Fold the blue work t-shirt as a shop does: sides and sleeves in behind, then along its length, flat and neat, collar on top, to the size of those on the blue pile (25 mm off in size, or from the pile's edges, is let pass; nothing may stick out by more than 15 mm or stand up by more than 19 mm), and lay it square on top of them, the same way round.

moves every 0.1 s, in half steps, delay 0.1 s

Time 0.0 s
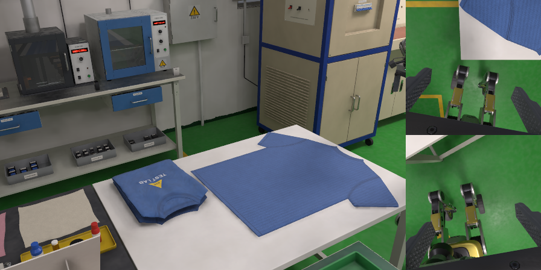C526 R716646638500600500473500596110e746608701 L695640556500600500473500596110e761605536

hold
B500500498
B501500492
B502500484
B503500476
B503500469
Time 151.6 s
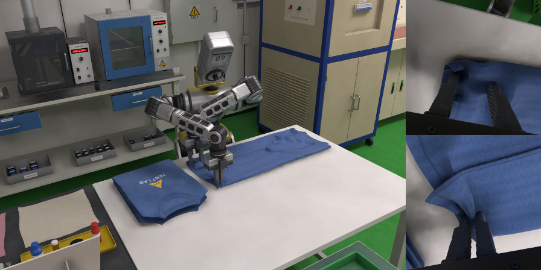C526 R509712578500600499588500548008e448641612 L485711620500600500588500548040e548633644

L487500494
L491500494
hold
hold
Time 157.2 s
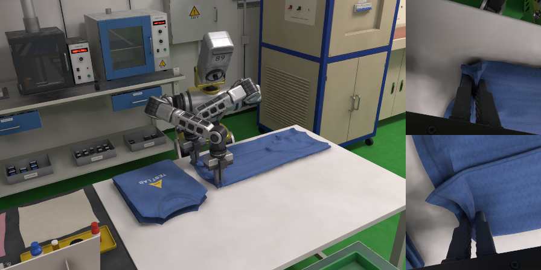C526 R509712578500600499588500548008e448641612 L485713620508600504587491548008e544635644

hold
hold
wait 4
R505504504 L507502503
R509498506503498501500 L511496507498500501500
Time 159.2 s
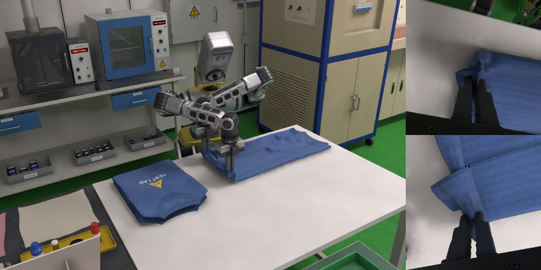C526 R522700584500600501587499549008e457636614 L498700627503600501588497548006e561624649

R522478512 L522478512
R520480509 L520480509501500502500
R517482508 L517482508
R517484508 L517484508
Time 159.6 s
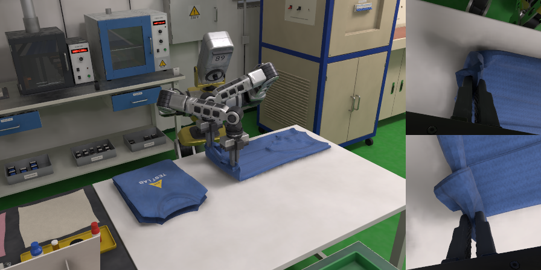C526 R526695587500600501587499549008e460634615 L503695629501600501588498548006e567621651

R515486509 L515486509498500501500
R514488508 L513488506
R509492504 L507494503
L501498502
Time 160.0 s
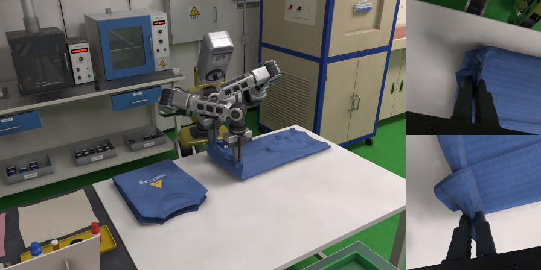C526 R530693589500600501587499549008e463633616 L506692631501600500588499548006e571619654

hold
L500500500
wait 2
R504496502 L504496502
R509488506 L510488505
R515482509 L517482508
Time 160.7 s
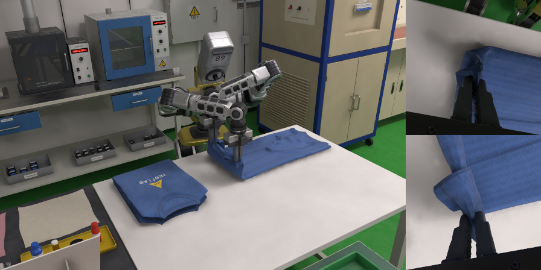C526 R530692589500600501587499549008e464633616 L506692631501600500588499548006e572618654

R520480509 L518480510
R521478511 L519478512
R522474512 L522474512
R526470515 L527472514
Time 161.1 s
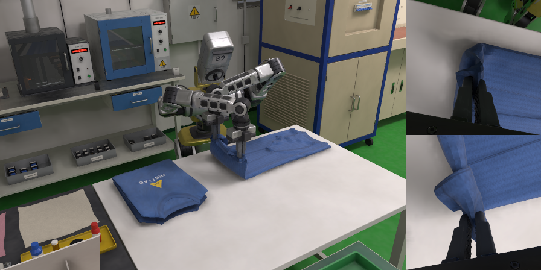C526 R534688591500600501587500549008e467631618 L510688633501600500588499548006e576617657

R528468515 L529470513
R530468514498500501500 L528468515501498502500
R531466516 L529466517
R531466516 L531466516
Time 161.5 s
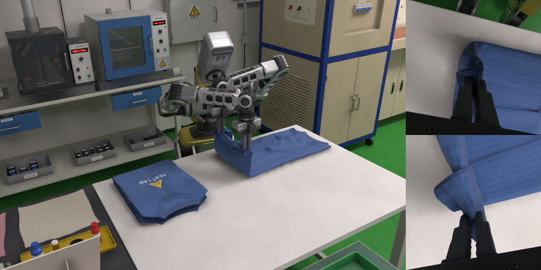C526 R539681594500600501587500549008e473629620 L516681637500600500587500548006e582615661

R528466515 L531468516
R527470514 L527468514
R526472515 L525470513500500500500
R522474512500502500500 L522474512
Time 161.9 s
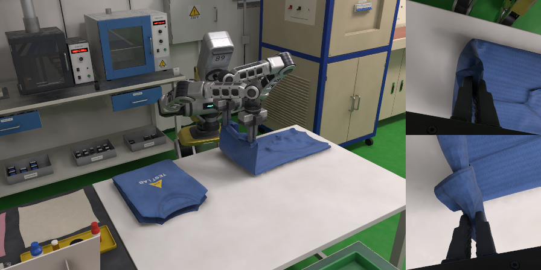C526 R546673598500600500587500549008e481628625 L523673640500600501587500549006e590613668

R521476511 L521478511
R518480510 L520480509
R518482510 L517482508
R511486507 L511488507
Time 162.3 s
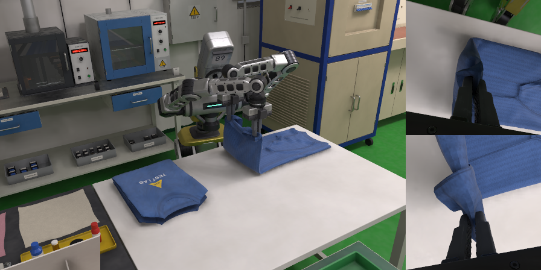C526 R550669600500600500588500548008e485627628 L526669642500600500587500549006e593613671

hold
L500498500
L499500498498500501500
L500500500
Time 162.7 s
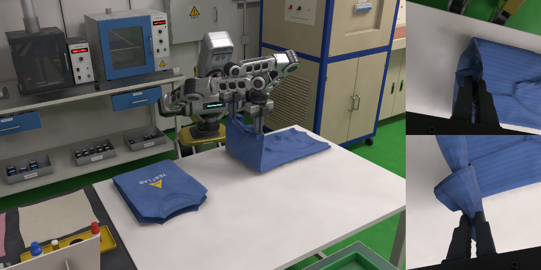C526 R552667601500600500588500548008e487627629 L528667643500600501587500549006e594613672

hold
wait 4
R499500498 L499500498
B500500502
R498500497 L497500499 B500500504
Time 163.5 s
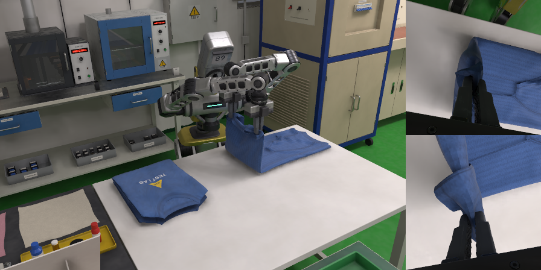C526 R551667601500600500588500548008e487627629 L528667643499600500587501549006e594613672

R497500499 L497500499500502500500 B500500505
R494500499500502500500 B500500506
R493498497 L496500498500502500500 B500500508
R490498495500502500500 L494500499500502500500 B500500510
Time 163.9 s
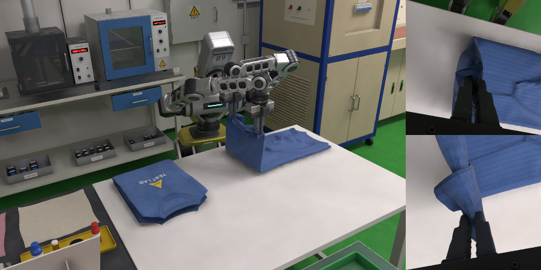C526 R553667601500600500587500549008e488627628 L529667643500600500587500549006e595613673

R487500494500504500500 L492500498500504500500 B500500511
R487500494 L491500496500504500500 B500500512
R484500493500504500500 L491500496500504500500 B500500514
R483500492500506500500 L491500496500504500500 B500500516
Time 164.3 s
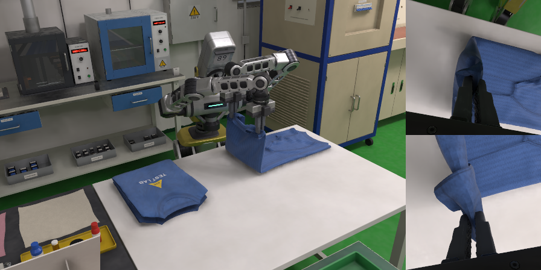C526 R554667602500600500587500550008e487626626 L529667644500600500587500550006e594613675

R480500491500506500500 L488498496500506500500 B500500517
R478500490500506500500 L487500494500506500500 B500500517
R474500488500506500500 L484500493500506500500 B500500518
R474500488500506500500e474488495 L482500494500506500500 B500500519
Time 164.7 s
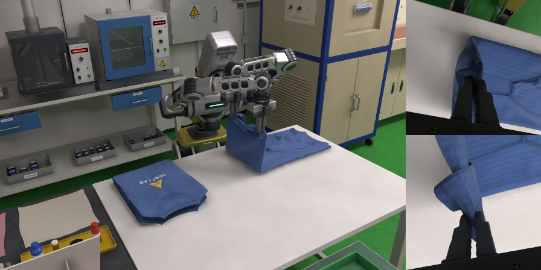C526 R554667602500600500587500550008e487625624 L530667644500600500586500551006e594612677

R474500488500508500500 L484500493500506500500 B500500521
R471498487500508500500 L484500493498508501500 B500500522
R470500486500508500500 L481500493499508503500 B500500522
R469500484500508500500 L480500494501508502500e482496490 B500500523
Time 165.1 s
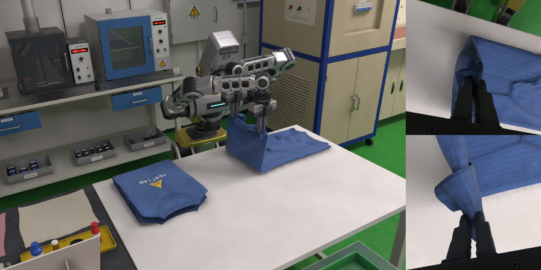C526 R555667602500600500586500551008e486623621 L530667644500600500586500551006e593612681

R467500485500508500500 L479500492500510500500 B500500523
R465498486500508500500 L480500491500510500500 B500500524
R464498484500510500500 L480500491500508500500 B500500524
R466500483500510500500 L479500492500508500500 B500500525
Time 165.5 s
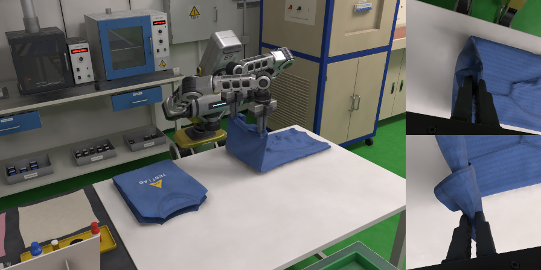C526 R555667603500600500586500551008e486622617 L530667644499600500586500552006e591612684

R464500484500510500500 L479500492500510500500 B500500525
R463500483501508502500 L479500492500510500500 B500500525
R463500483501510502500 L478500490500510500500 B500500525
R463500483500510500500 L478500490498510501500 B500500525
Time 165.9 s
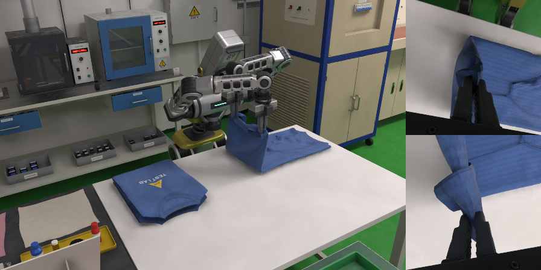C526 R556667603499600500586500552008e485621613 L530667644500600500585500552006e589612687

R462500484500510500500 L478500490498510501500 B500500525
R463500483500510500500 L478500490500510500500 B500500524
R463500483500510500500 L478500490500510500500 B500500524
R463500483500510500500 L479500492500510500500 B500500523
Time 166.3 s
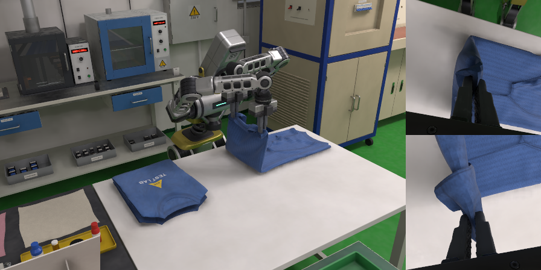C526 R556667603500600500586500551008e485621610 L530667644500600500586500552006e587613690

R463498483500508500500 L479498492500508500500 B500500523
R466500483500508500500 L479500492500508500500 B500500522
R466500483500510500500 L479500492500508500500 B500500522
R467500485500510500500 L480500491500510500500 B500500521
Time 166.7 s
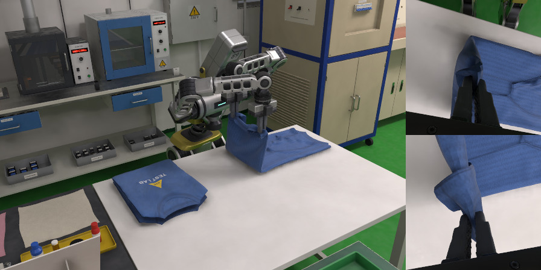C526 R555667603500600500586500551008e484620606 L530667644500600500586500552006e584613692

R468500487500508500500 L481500493498510501500 B500500520
R468500487500508500500e471494499 L481500493500508500500 B500500518
R470500486501508502500 L481500493500508500500 B500500517
R471498487500508500500 L482500494500508500500 B500500516
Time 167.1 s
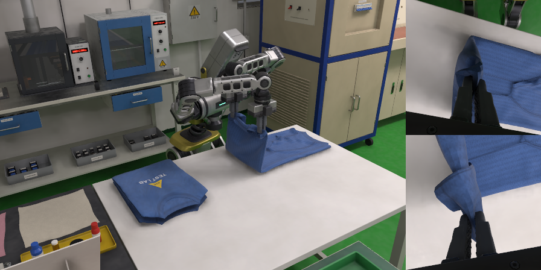C526 R555667602500600500586500550008e483620603 L530667644500600500586500551006e582613694

R474500488500506500500 L485500495500506500500 B500500515
R477500489500506500500 L485500495500506500500 B500500514
R478500488500506500500 L485500495500506500500 B500500512
R479500489500506500500 L487500494500504500500 B500500511
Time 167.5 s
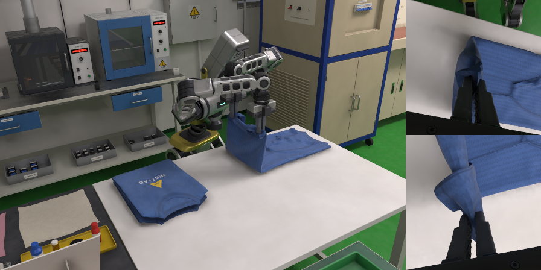C526 R554667602500600500587500550008e482620601 L529667644500600500586500550006e580614696

R481500493500506500500 L490500495500504500500 B500500510
R484500493 L491500496500504500500 B500500508
R484500493500504500500 L491500496498504501500 B500500506
R487500494 L491500496498504501500 B500500505
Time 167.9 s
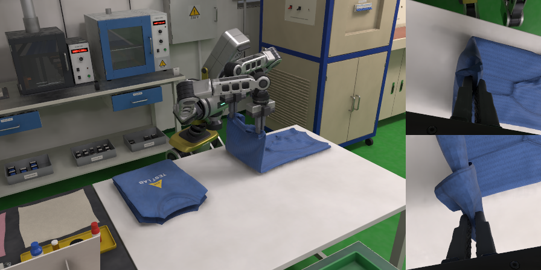C526 R553667601500600500587500549008e482621600 L529667644500600500587500550006e578614696

R490498495500502500500 B500500504
R493498497 L496500498500502500500
R493500497500502500500 L496500498
R493500497 L496500498500502500500
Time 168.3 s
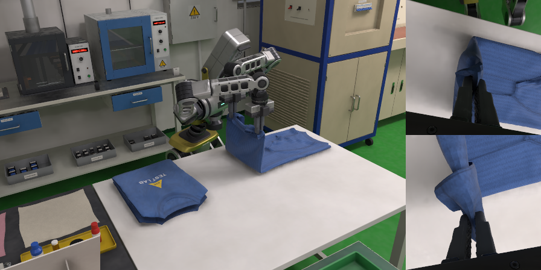C526 R552667601500600500588500548008e480621599 L528667643500600500587500549006e577614696

R496500498500502500500 L497500499
hold
hold
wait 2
R507490503 L507490503
